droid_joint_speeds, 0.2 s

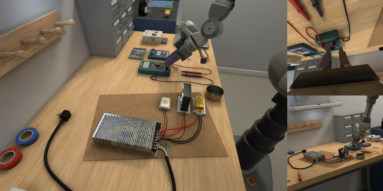R joints 67 60 19 114 13 -35 -27, 393 -436 974, 43 -51 -74, 77 64 1, 26. Torso joints 316. Camera 835 38 1360, -39 -61 -69, -84 55 -1

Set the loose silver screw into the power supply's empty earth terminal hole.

[0.02, -0.55, 0.03, 0.31, 0.16, 0.22, 0.01, 0.72, -0.005]
